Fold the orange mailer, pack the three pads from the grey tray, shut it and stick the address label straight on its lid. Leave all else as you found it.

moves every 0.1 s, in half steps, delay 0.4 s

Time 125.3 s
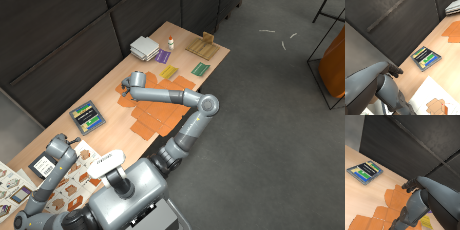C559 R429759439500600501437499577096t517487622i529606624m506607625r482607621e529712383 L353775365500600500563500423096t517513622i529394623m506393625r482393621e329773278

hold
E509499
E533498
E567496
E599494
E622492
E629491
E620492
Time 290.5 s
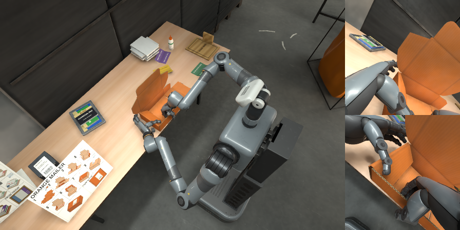C559 R481826438528594481421534551030t516523623i526571625m506570624r485571621e560754487 L449816434536528589593499463096t517534608i531373609m506372611r480372607e504811307

R476452497502472506500t500498500i500502500m500502500r500502500
R469476497501466509500 Li500501501
R470494499501466509500t500497500i500502500m500503500r500502500 Lt486498497
R471500496501464509500
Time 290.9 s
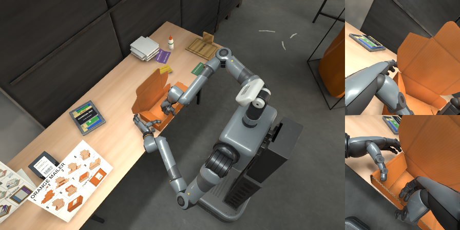C559 R482814438528594482421533552031t516523623i526571624m506571624r485571621e562746488 L449816434536528589593499463096t517534608i531373609m506372611r480372607e504811307

R471502496501464509500t500497500i500502500m500502500r500502500
R471502496501464509500 Lt486498497
R471500496501464512500t500498500i500502500m500502500r500503500
R471500496501464512500r500502500
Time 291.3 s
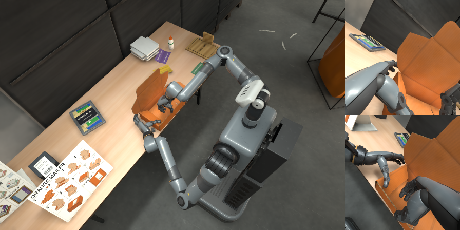C559 R477804437525596489409527532035t516521623i526573625m506573624r485573621e561744488 L449816434536528589593499463096t517534608i531373609m506372611r480372607e504812307

R472502498501464509500t501498500i500502500m500503500r500502500e496498498
R472502498501464509500m500502500 Li500501501
R471500496501464512500t500497500i500502500m500502500r500502500
R471500496501466512500i500502500r500502500
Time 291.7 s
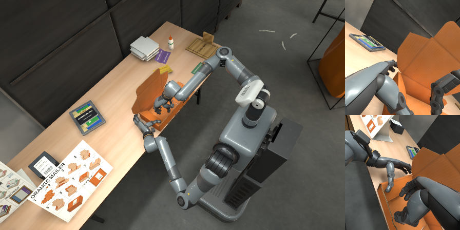C559 R472804435520598497402520506040t516518623i526575625m506575624r485575621e561745488 L449816434536528589593499463096t517534608i531373609m506372611r480372607e504812307

R472500498501466509500t500497500i500503500m500502500r500503500
R472502498501464509500
R472502498500464510500t500498500i500502500m500502500r500502500
R472502498501464512500t500498500m500502500 Lt487497498
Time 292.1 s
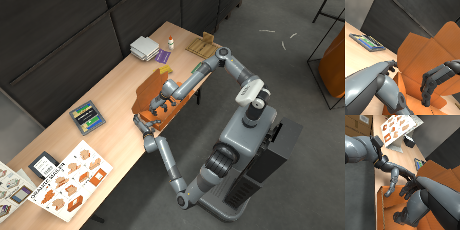C559 R466803434512599504403513479044t517517623i526577625m506578624r485577621e560746487 L449816434536528589593499463096t517534608i531373609m506372611r480372607e504812307

R472500498502464510500t500498500i500502500m500502500r500502500
R472500498501464509500t500498500m500502500r500502500
R472500498501464509500t500498500i500502500m500502500r500503500
R470502499502464510500t500498500i500502500m500502500 Li500502501
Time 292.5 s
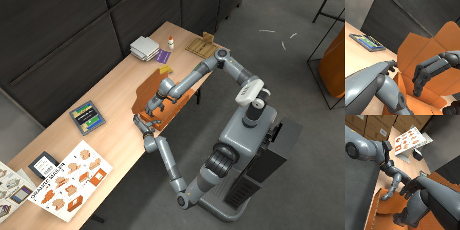C559 R461803433503600507411506454049t517514623i527580625m506580624r484580621e558747486 L449816434535528589593499463096t517534608i531373609m506372611r480372607e504812307

R472502498501468509500e484506487
R481502501501480504500
R491502501500492503500
hold
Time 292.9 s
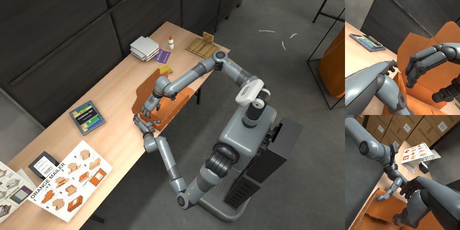C559 R455802432494599508427501432054t517512623i527582625m506582624r484582621e555749484 L449816434535528589593499463096t517534608i531373609m506372611r480372607e504812307

hold
Li500501500
hold
R493504505
